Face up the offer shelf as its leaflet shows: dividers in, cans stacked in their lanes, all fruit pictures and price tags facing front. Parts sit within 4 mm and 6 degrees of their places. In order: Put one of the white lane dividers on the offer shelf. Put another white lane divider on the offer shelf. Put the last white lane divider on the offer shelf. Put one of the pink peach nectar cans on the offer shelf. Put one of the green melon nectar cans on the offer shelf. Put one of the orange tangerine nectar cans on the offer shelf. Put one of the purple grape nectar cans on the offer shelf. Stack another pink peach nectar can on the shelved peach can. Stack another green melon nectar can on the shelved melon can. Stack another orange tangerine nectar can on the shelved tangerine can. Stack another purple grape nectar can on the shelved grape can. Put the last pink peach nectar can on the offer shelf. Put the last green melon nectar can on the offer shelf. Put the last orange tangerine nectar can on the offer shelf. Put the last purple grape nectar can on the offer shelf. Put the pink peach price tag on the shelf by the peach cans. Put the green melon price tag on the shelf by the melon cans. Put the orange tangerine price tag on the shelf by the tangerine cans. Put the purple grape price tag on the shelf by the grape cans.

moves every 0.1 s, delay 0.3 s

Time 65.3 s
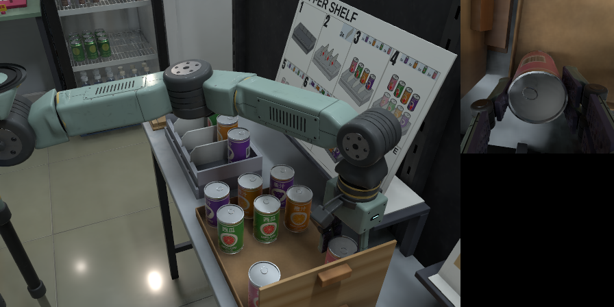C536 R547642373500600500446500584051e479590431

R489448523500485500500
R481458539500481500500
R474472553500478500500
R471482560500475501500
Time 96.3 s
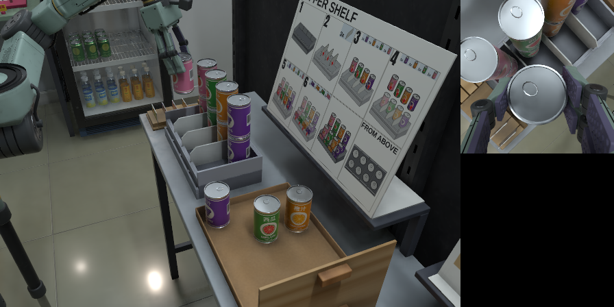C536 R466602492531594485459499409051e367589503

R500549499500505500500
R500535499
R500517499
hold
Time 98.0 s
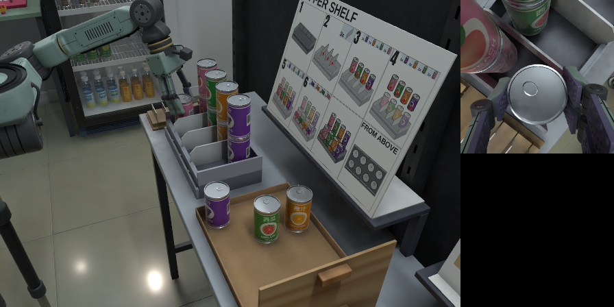C536 R465633494530594483450500413056e363608503

hold
R500483500
R500465500500499500500
R500448500500493500500
R500442500500488500500
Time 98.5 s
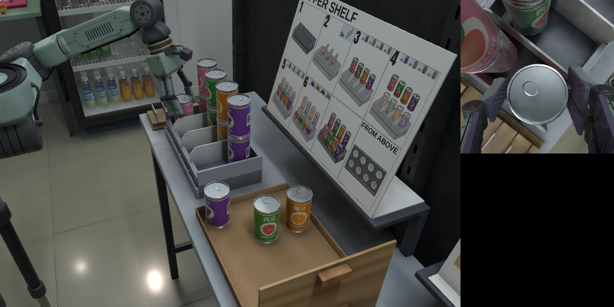C536 R465633494529594483450500413062e363607503

R501442498500486500500
R502453493500487500500
R504472477500486500500
R507490460500485500505
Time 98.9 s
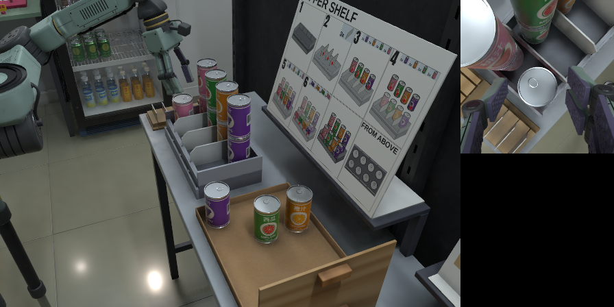C536 R465611494531594487460500408062e365592503

R512504446500482500500
R516513441500480500500
R521517441499478500500
R526518442499477500500e540467496
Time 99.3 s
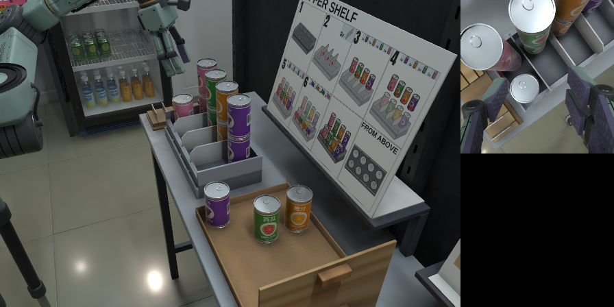C536 R468601482534594494481500402065e367581501

R530518445499477500500e559480499
R532518446499478500500e578499502
R534518446500477500500e590504496
R535517447500477499500e587498484
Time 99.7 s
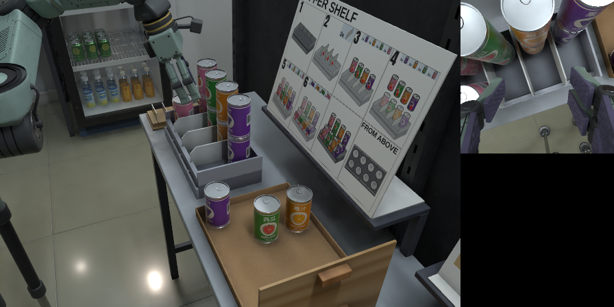C536 R477608458533594505513501401067e384568500

R535516447500478499500e585500475
R535516447500478499504e581499466
R535517447500479500500e572494458
R535517448500481499500e562491452
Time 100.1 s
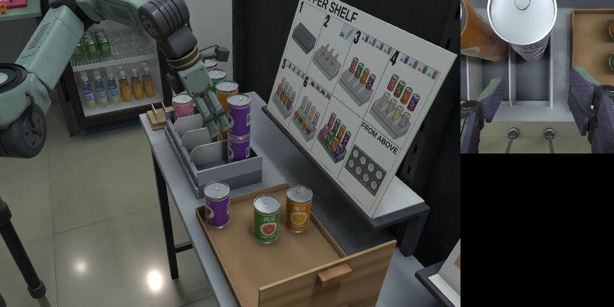C536 R492615436530594515544501410067e420568495

R535518448500482499500
R532519452500484499500
R524519465499489499500
R515517478499493499500
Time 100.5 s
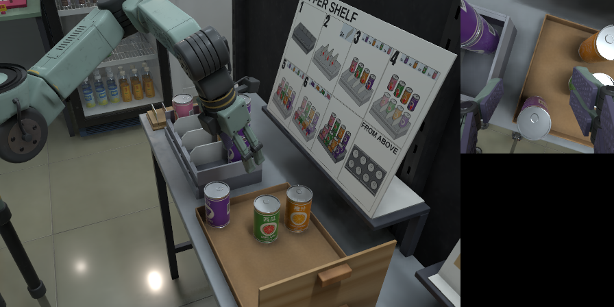C536 R506622415524594524568501427071e448566475

R507511491499496499503
hold
R501500500500500500497
R500499500500501500500
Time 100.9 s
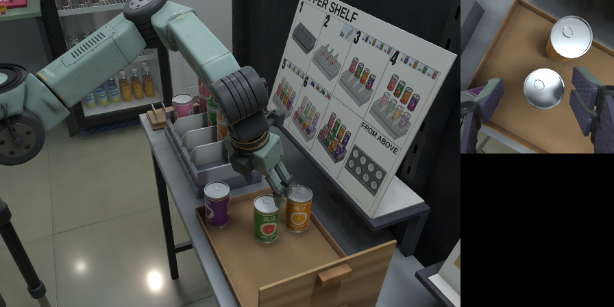C536 R515629401521594527579501438071e459568464

hold
hold
hold
R501513500
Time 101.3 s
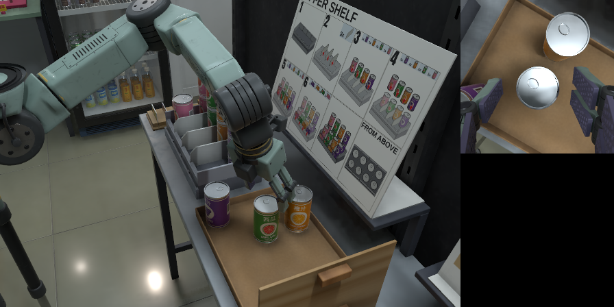C536 R515630401521594527579500438069e459568464

R500525500
R500528500
R500522500
R500514500
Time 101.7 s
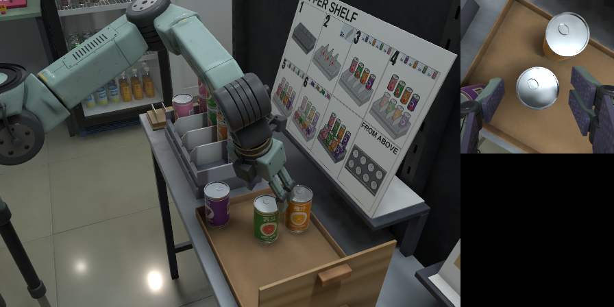C536 R515633401521594527579500438069e460570464

R500508500500500500474
R500503500500501500500
R500501500500502500500
hold
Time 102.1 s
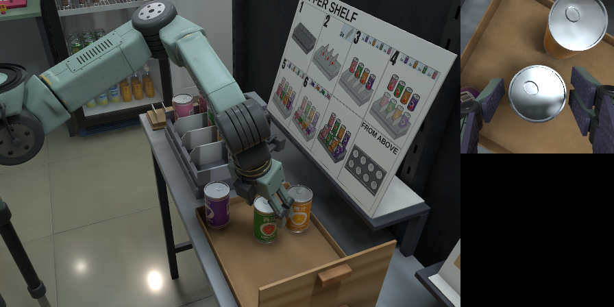C536 R516641401521594527578500438069e461573464

hold
hold
hold
hold
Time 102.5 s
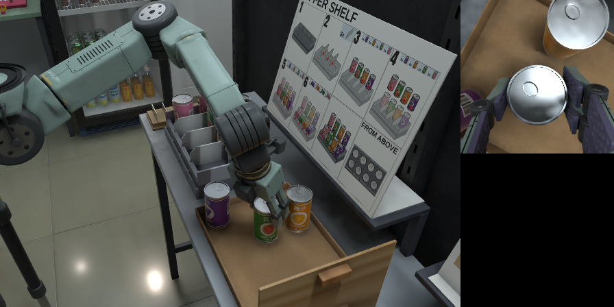C536 R516642401522594527577500437052e461573464

R500482500
R499463502500502500500
R492449509500507500500e482482513
R483447519500513500500e477496528
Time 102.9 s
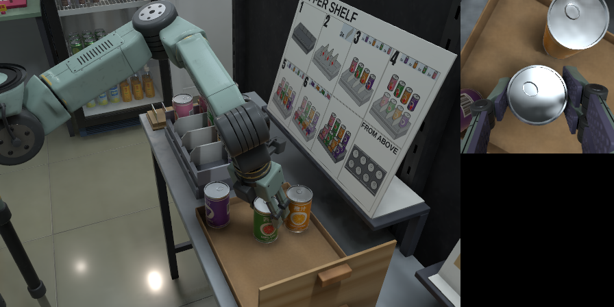C536 R516639401521594527577500437051e461572464

R473457533500518500500e467505542
R465468545500520500500e453507551
R461477551500522500500e440506553
R460481554500524501500e432510551
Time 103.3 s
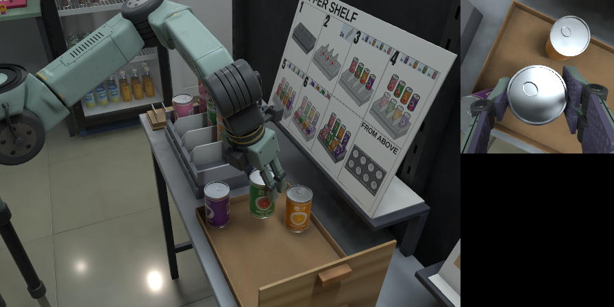C536 R511621406525594523568500427051e451569475

R462483555501525501500e431520546
R465484556501525501500e432527538
R468483558500525501500e430529531
R470483560500526501500e426521521
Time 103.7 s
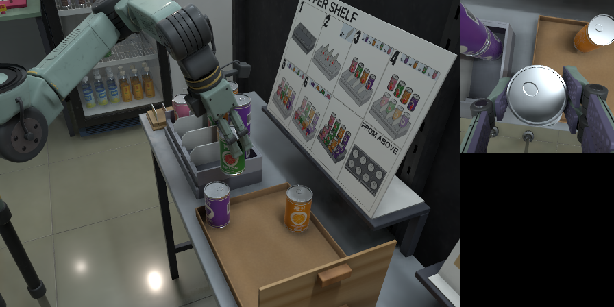C536 R494611427532594513541499409051e424574496

R474483562500526500500e434521513
R477484563501525500500e441515506
R480489562501523500500e450516503
R482498556500521500500e458510499
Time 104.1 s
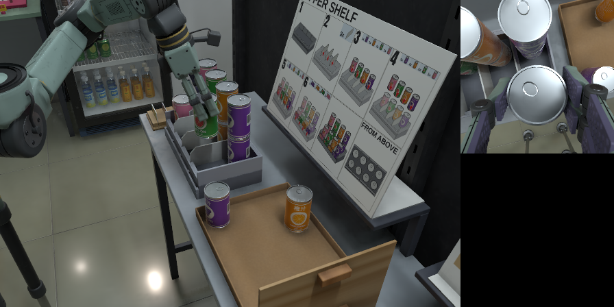C536 R481604451534594501505500400051e395584505

R489516537500517500500e471517500
R494533520501514500500
R499550506501513500500
R499559501500514500500
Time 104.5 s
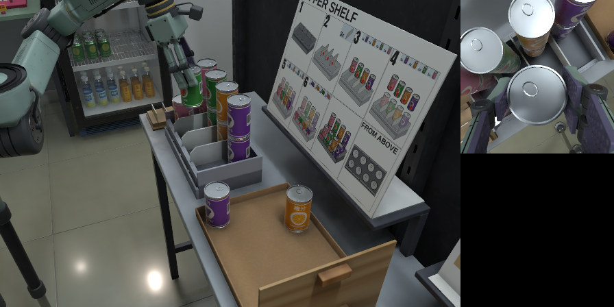C536 R472603476533594489470499405051e377590505

R499551499500509500500
R500535499500503500500
R500518500
hold
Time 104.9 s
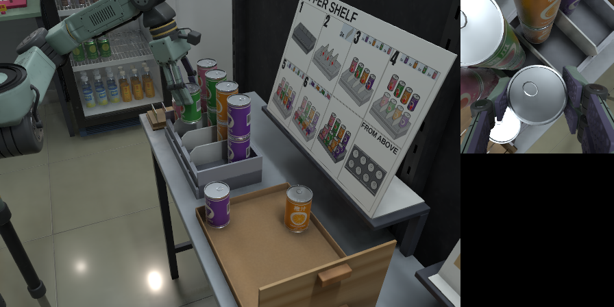C536 R472623478531594484455500411051e374606506

R499499500
hold
hold
hold
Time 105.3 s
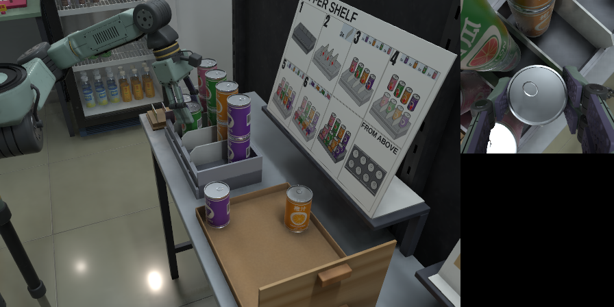C536 R472630478530594484454500411051e373609505

R500503500
R500507499
R500508499
R500505500
R500502500
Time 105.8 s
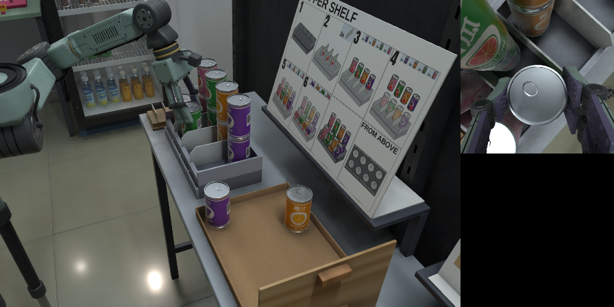C536 R472630478530594484454500411051e373610505

R500502500500499500514
R500501500500499500510
hold
hold
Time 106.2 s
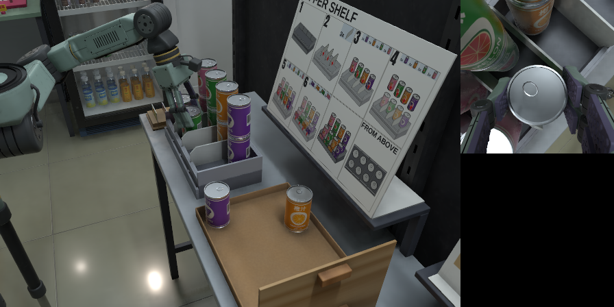C536 R472633477530594484454500411051e372611505

hold
hold
R500483500
R500464500500499500500
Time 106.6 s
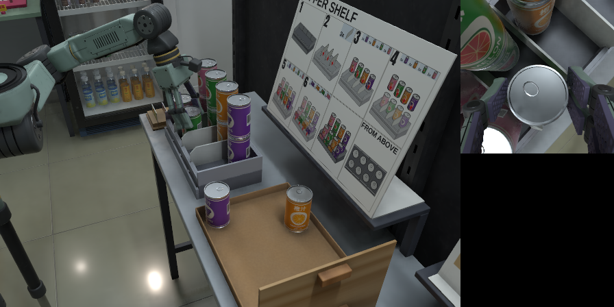C536 R472633477530594485455500411062e372611505

R500448500500493500500
R501440500500486500500
R501442498500484500500
R503453492500484500504
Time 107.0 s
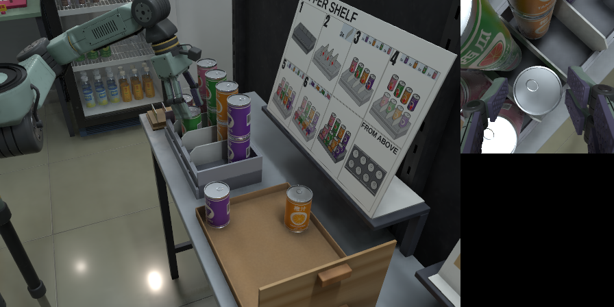C536 R472620478531594486458500409062e374603506

R508474477500483500500
R514492460500482500500
R519506448500479500500
R522514443500476500500
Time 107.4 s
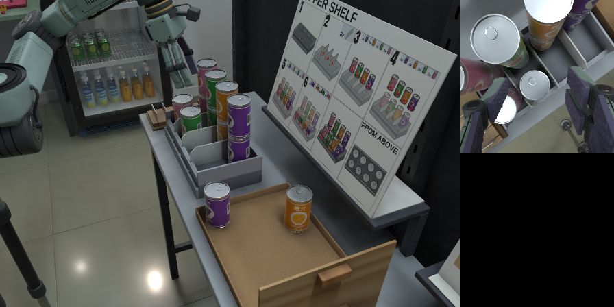C536 R473601473533594494481500402065e378585505

R526519443500475500500e549466489
R529520445499475500500e566481488
R535521447499475499500e581494484
R540521451500477499505e586504478
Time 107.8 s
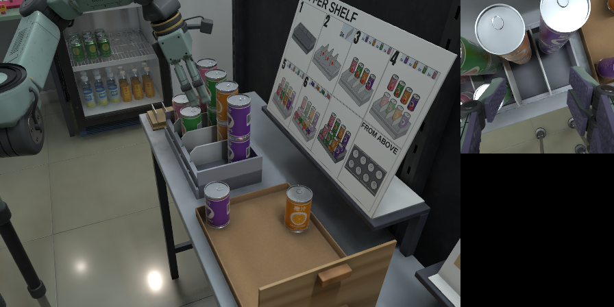C536 R483605451533594506514501401066e393570501

R545521454500478500500e582501469
R548520458499481500503e569496463
R552519462500486499500e560496460
R553520465500491499500e553502460
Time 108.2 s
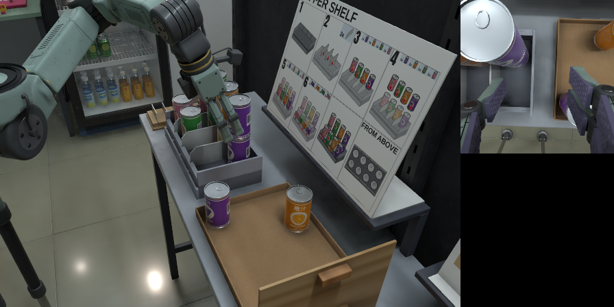C536 R499614431529594516547501412069e427568492

R554521467e548509461
R550522469
R539521476500500499500
R525519485
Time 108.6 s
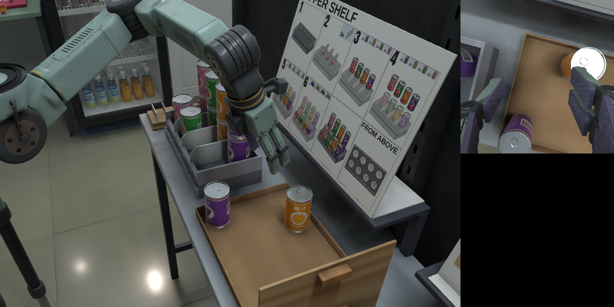C536 R521622416526594521560501420069e450569475

R512512494500500499504
R504506499499501499500
hold
R500500501500500499497
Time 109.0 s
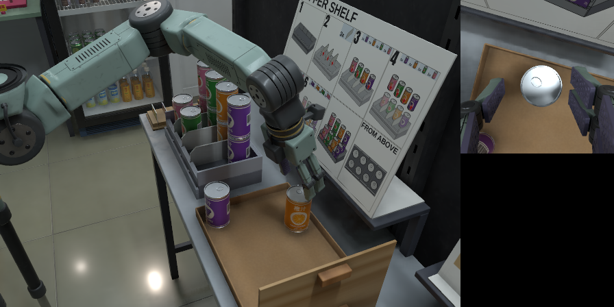C536 R532630408526594521560501420072e460573466

hold
hold
hold
R500513500
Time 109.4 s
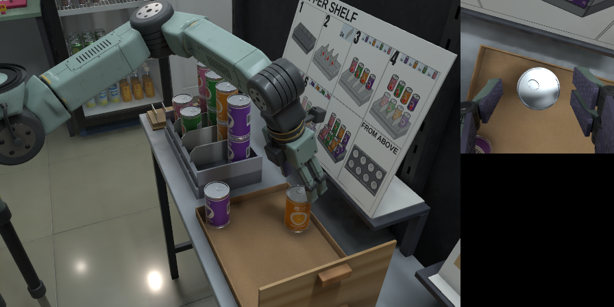C536 R532630409527594521560500420070e459573467

R500525499
R500529499
R500522499
R499514500
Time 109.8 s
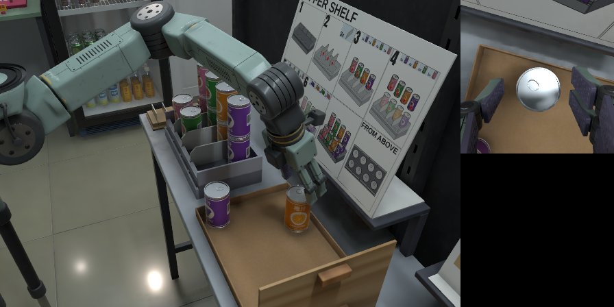C536 R532635409527594521560500420070e460575467

R500507500500501500474
R500503500
R500501500500502500500
hold
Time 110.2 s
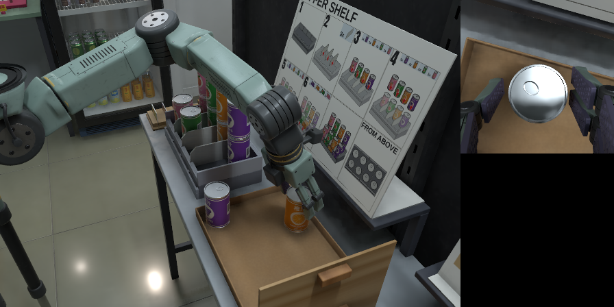C536 R532641408527594521560500420069e461578467

hold
hold
R500484500
R499467501499501500500
